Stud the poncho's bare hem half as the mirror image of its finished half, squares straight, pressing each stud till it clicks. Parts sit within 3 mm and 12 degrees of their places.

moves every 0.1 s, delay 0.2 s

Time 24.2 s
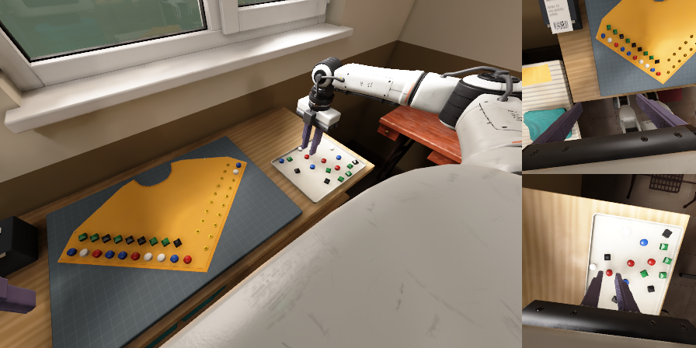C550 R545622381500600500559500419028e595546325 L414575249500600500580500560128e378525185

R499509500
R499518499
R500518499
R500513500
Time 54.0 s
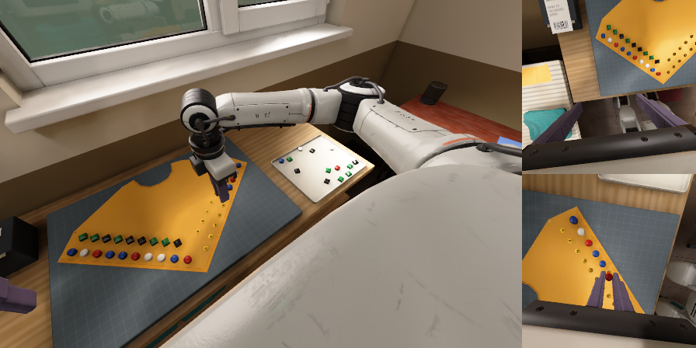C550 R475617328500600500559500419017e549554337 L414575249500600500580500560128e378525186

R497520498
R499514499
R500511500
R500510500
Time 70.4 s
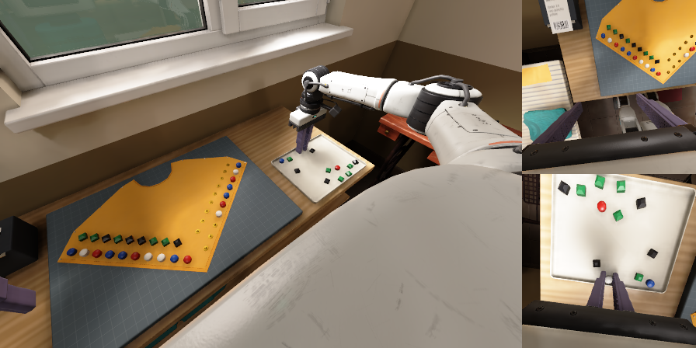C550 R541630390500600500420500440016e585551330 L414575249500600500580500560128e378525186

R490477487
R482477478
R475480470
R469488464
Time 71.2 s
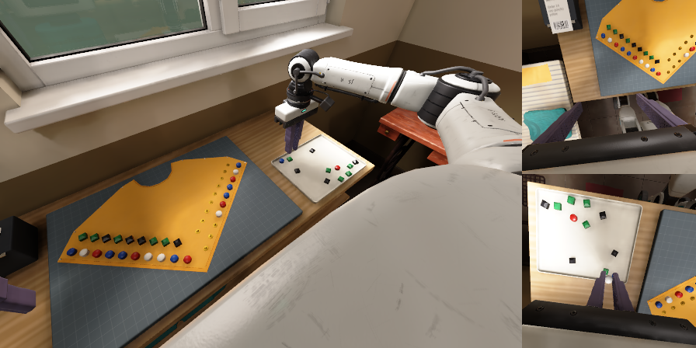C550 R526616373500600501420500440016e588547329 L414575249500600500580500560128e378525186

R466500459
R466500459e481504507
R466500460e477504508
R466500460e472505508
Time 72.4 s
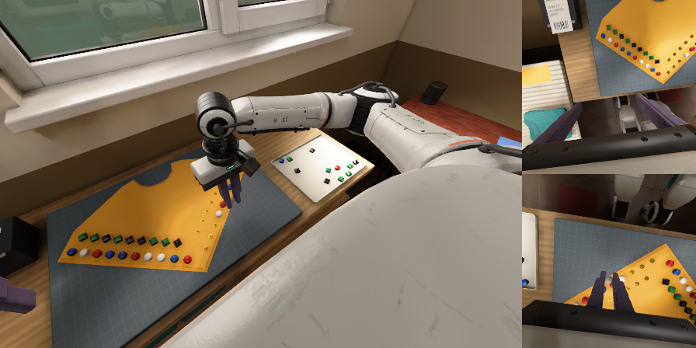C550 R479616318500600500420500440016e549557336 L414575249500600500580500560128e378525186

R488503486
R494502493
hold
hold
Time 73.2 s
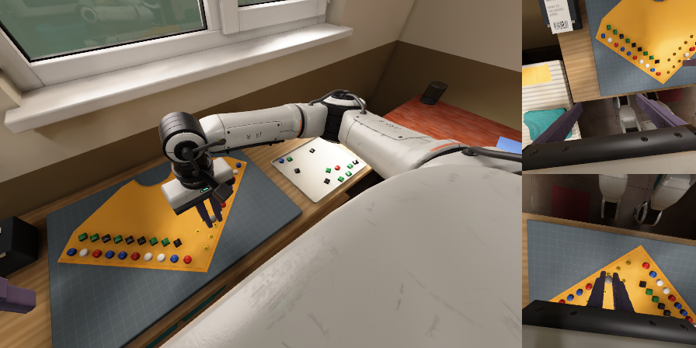C550 R471617309500600500420500440016e541559335 L414575249500600500580500560128e378525186

R499514501
R500511500
R500510500
R500511500
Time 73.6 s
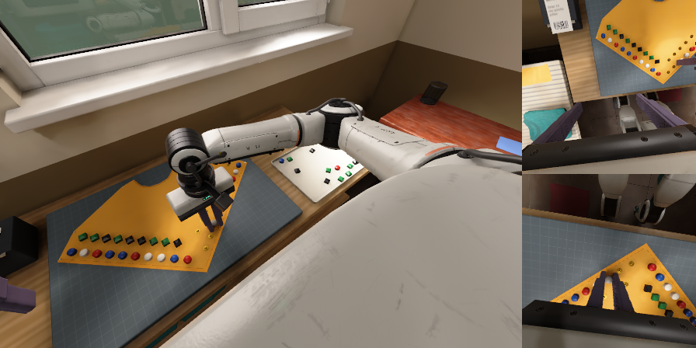C550 R471626310500600500420500440016e542562334 L414575249500600500580500560128e378525186

R500516499
hold
R500516499
hold
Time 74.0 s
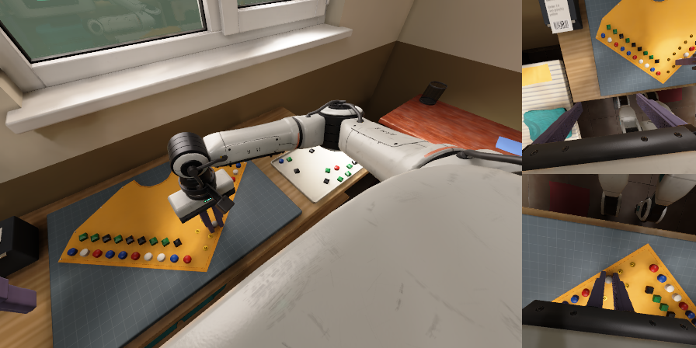C550 R470627311500600501420500440016e541563334 L414575249500600500580500560128e378525186

R500515499
R500514499
R500510499
R499505500
R499503500
R499501500499500500510
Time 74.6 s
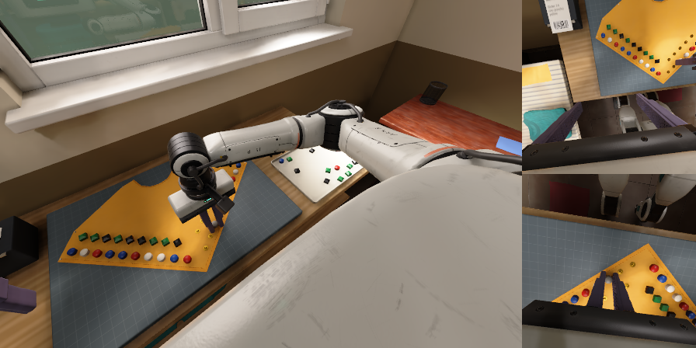C550 R471627310500600500420500440016e542563334 L414575249500600500580500560128e378525186

R499500500500500500508
hold
hold
hold
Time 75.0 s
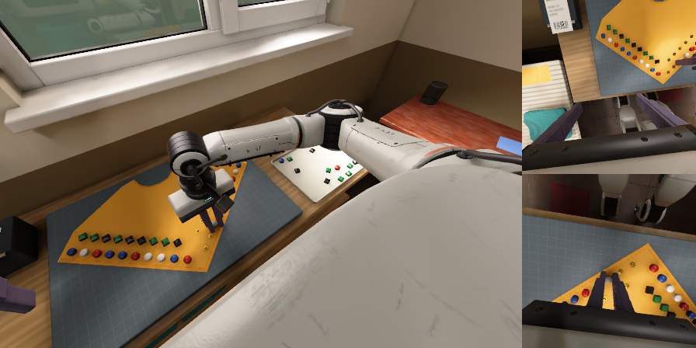C550 R471626310500600500420500441016e542563334 L414575249500600500580500560128e378525186

hold
R500499500
R500492500
R501484500500500500504
R506483503500499500500
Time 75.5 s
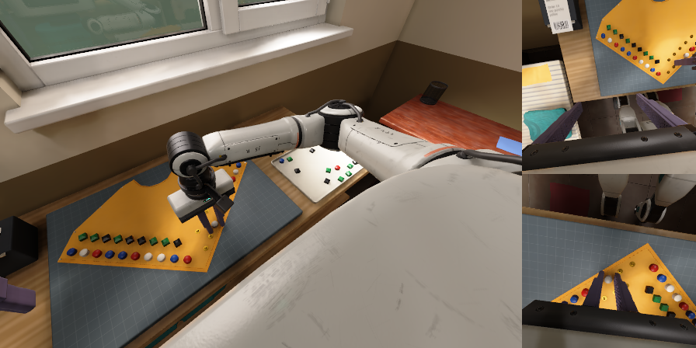C550 R471626310500600500420500440024e542563334 L414575249500600500580500560128e378525186

R513486508500497500500
R524489514500495500500
R533491519500494500500
R539494523500494500500
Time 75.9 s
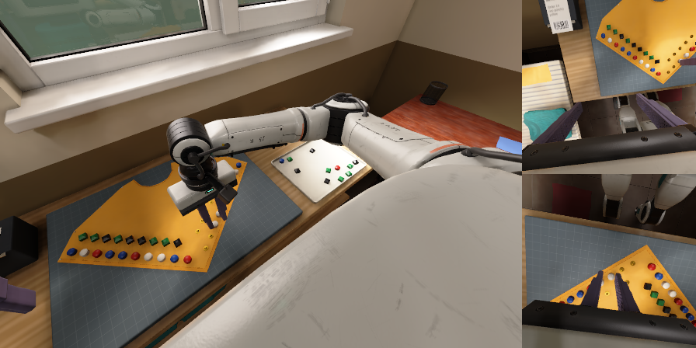C550 R475619312500600500422500438028e548559336 L414575249500600500580500560128e378525186

R542497525499494499500
R544499525499494499500
R544500525500494500500
R544500525500494500500
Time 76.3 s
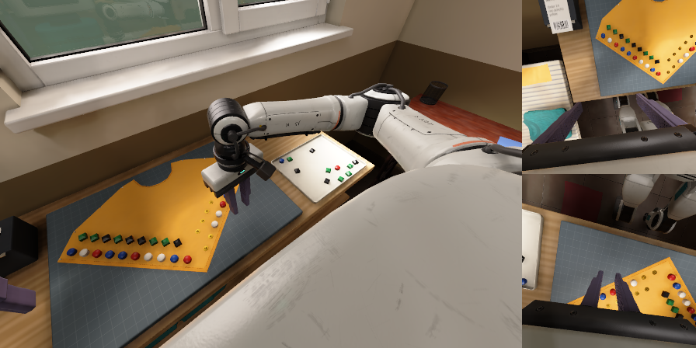C550 R490617321500600500427500432028e563556336 L414575249500600500580500560128e378525185

R544500526500494499500
R543500526500494499500
R543501525500494499500
R544501525501494500500
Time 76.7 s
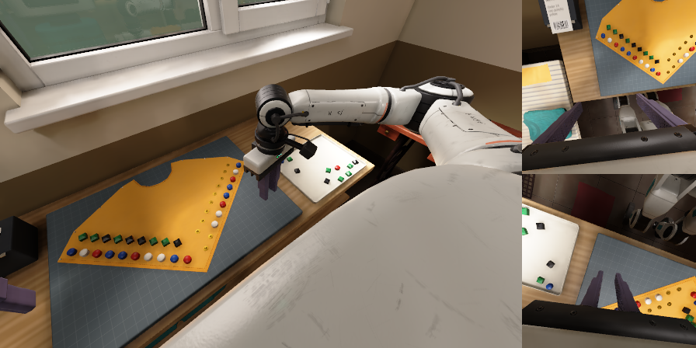C550 R509617332500600500434499425028e584550330 L414575249500600500580500560128e378525185

R544500526500494500500
R544500526500494499500
R543500526500494499500
R544501525500494500500
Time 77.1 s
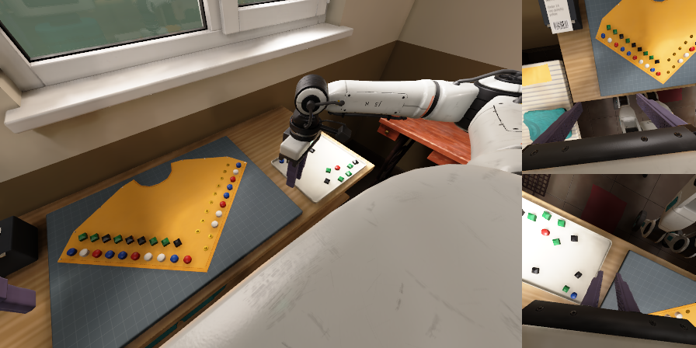C550 R529617343500600500441499420028e600544321 L414575249500600500580500560128e378525186

R544502525501494500500
R544503526501493500500
R543504525500493499500
R539507522500494499500
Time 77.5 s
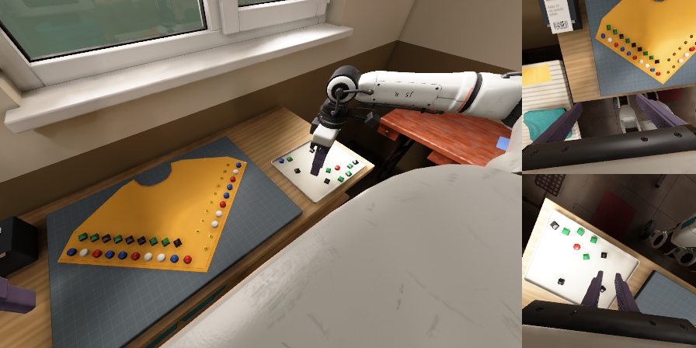C550 R548617354500600500448500415028e610538313 L414575249500600500580500560128e378525186

R533509520500494500500
R524509514500495500500
R516508509501496500500
R508505504
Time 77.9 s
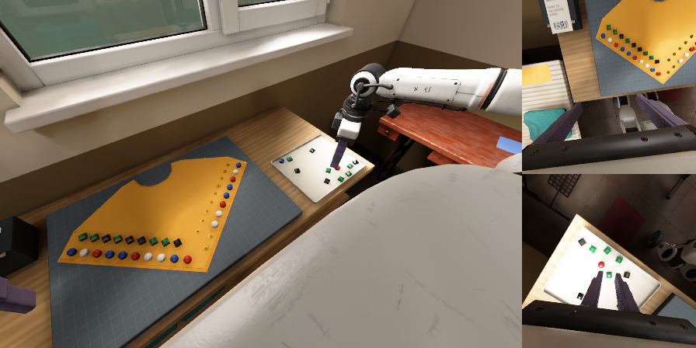C550 R565620364500600499457499410028e613536309 L414575249500600500580500560128e378525186

hold
hold
hold
hold
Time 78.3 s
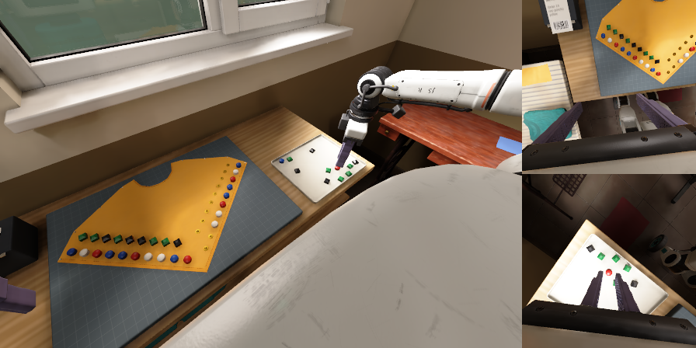C550 R570622366500600500460500408028e614535308 L414575249500600500580500560128e378525186

R500510500
R500519500
R500518500
R500512500
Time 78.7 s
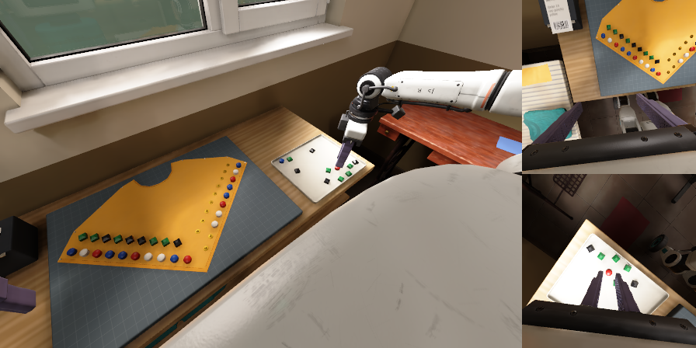C550 R570624366500600500460500408028e613536309 L414575249500600500580500560128e378525186

R500507500
R500504500
R500502500
hold
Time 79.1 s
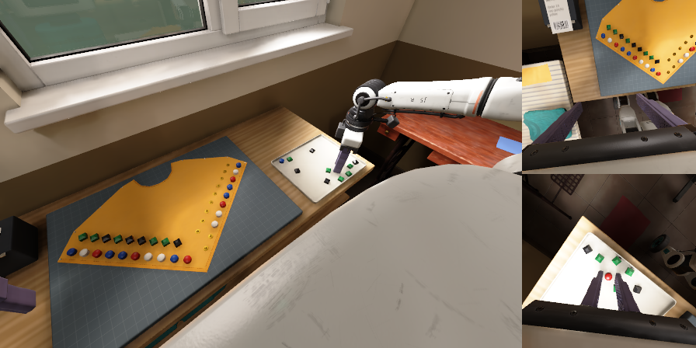C550 R570630366500600500460500408028e613537310 L414575249500600500580500560128e378525186

R500500500500500500472
hold
hold
hold
hold
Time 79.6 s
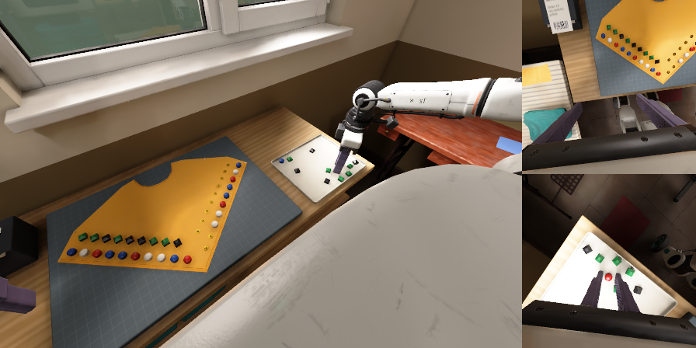C550 R570630366500600500460500408028e612537310 L414575249500600500580500560128e378525186

hold
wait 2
R500492500
R499483499
R493477496500497500500
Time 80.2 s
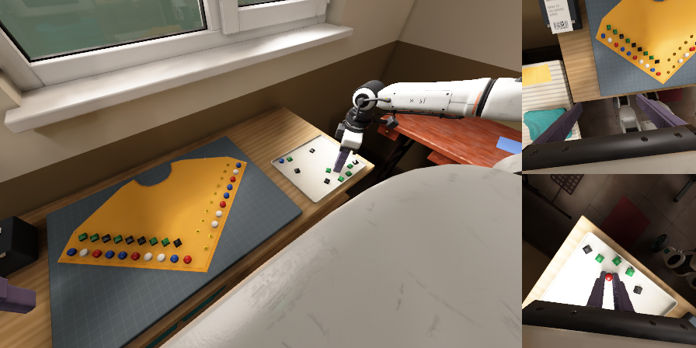C550 R570630366500600500460500408017e612537310 L414575249500600500580500560128e378525186

R486476491500494499500
R476477483499491499500
R467480477499488500500
R459488472500487500500
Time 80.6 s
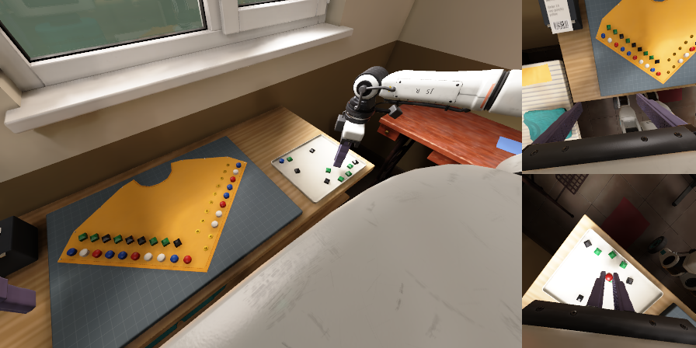C550 R565620363501600500466501406017e614535308 L414575249500600500580500560128e378525186

R456495469500488500500
R455498468499488501500
R455499468499488501500
R454500468499488500500e478512522
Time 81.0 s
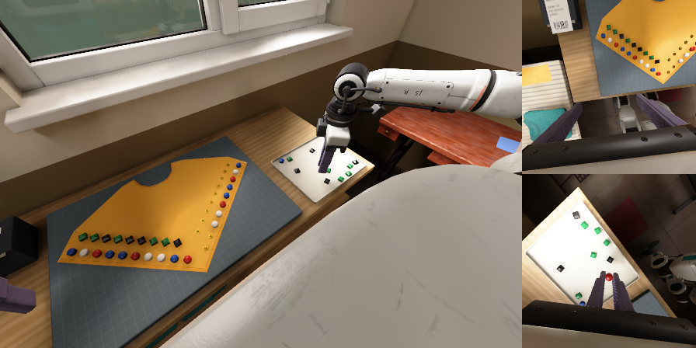C550 R547615351501600501484501401017e611537311 L414575249500600500580500560128e378525186

R454500468500488500500e472511524
R455500469500488500500
R455501468499488501500
R455500468499487501500
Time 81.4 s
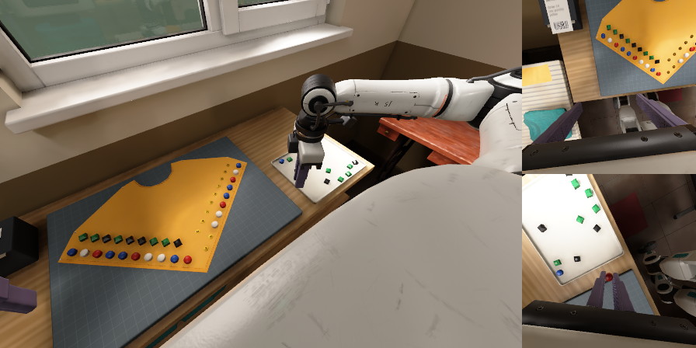C550 R527615337501600501503501400017e602543321 L414575249500600500580500560128e378525186

R455500468500487500500
R454500469500488500500
R454500469499488501500e447512515
R455500468499488501500e447508512
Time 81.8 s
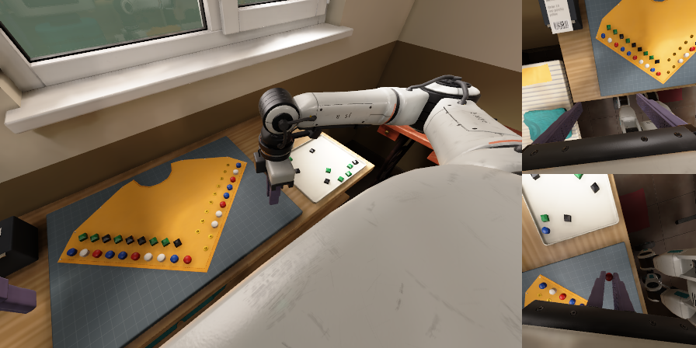C550 R507615323501600500522500402017e584550331 L414575249500600500580500560128e378525186

R455500468500488501500
R455500469500488500500
R456501469500488500500
R460502472500488501500
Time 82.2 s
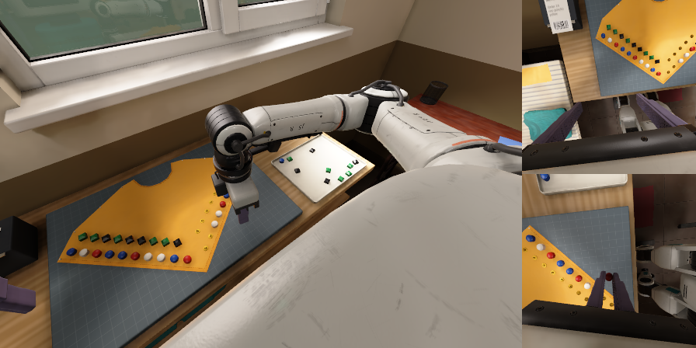C550 R487615310500600500539500408017e559555336 L414575249500600500580500560128e378525186

R465502475500488501500
R474503482500490501500
R483503489500492501500
R492502495
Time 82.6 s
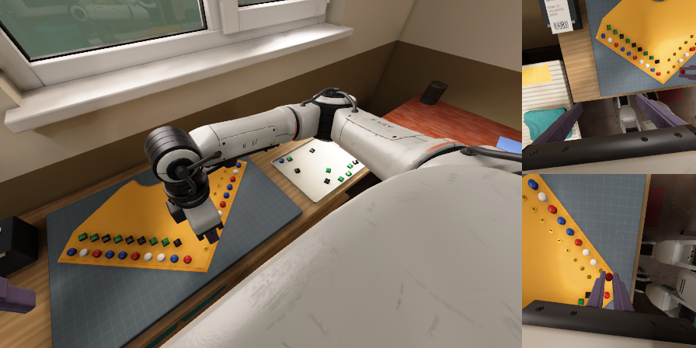C550 R470616298501600500555500417017e536557335 L414575249500600500580500560128e378525186

hold
hold
hold
R498511498
R496522497
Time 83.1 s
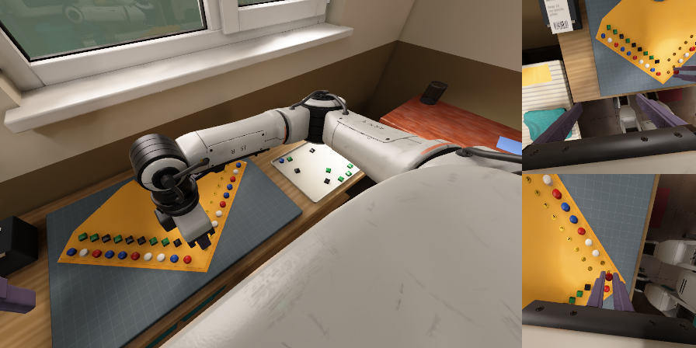C550 R467617296500600500559500419017e531558333 L414575249500600500580500560128e378525186

R497521498
R499514499
R501510500
R501510500
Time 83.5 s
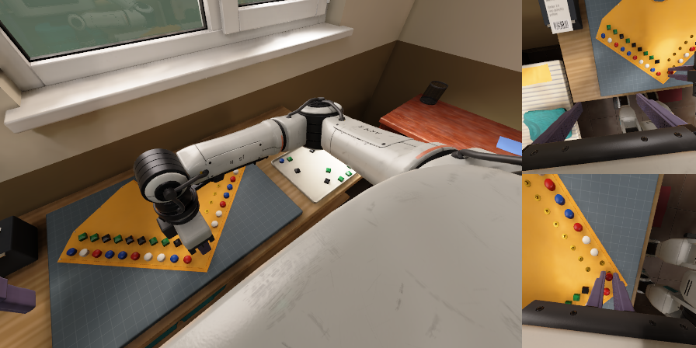C550 R466623295500600500559500419017e531561332 L414575249500600500580500560128e378525186

R499511499
R500515499
R500516499
hold
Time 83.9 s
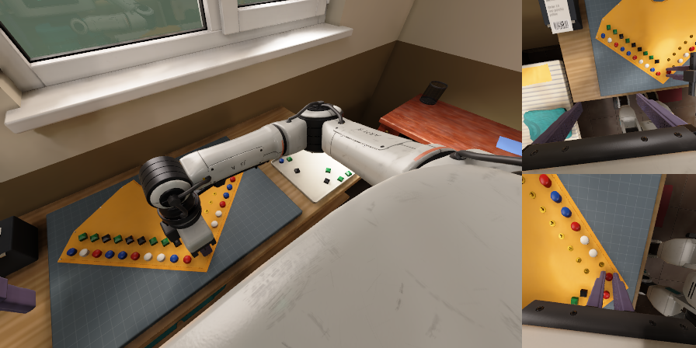C550 R466626296500600501559501419017e531562332 L414575249500600500580500560128e378525186

R500515499
hold
R500513499
R500510499
R499505500
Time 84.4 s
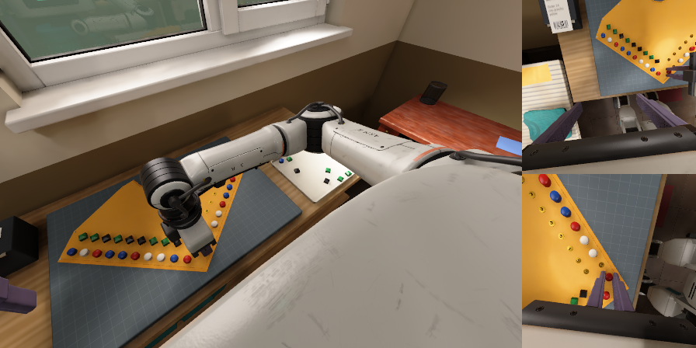C550 R466627296500600501559501419017e531562332 L414575249500600500580500560128e378525186

R499503500
R499501500499500500510
R499500500500500500507
hold
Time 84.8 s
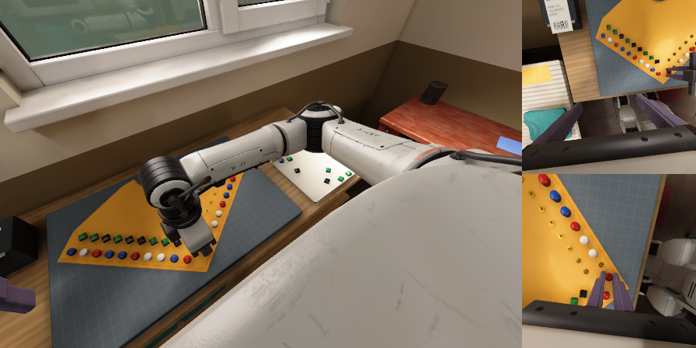C550 R466626296501600500559500419017e531562332 L414575249500600500580500560128e378525186

hold
R499499500
R500492500
R501484501
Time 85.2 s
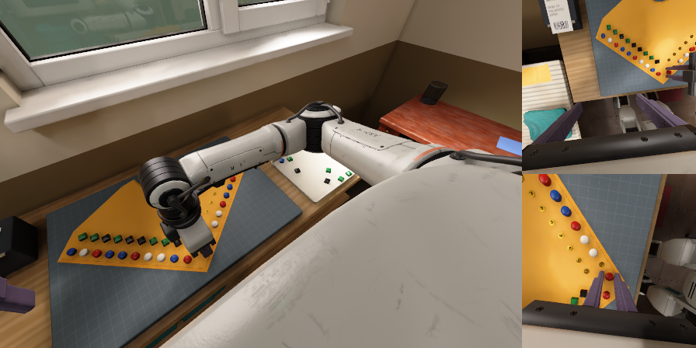C550 R466626295501600501559500419024e531562332 L414574249500600500580500560128e378525186

R505483506
R509486513499501500500
R516489522499502500500
R523491530500502500500
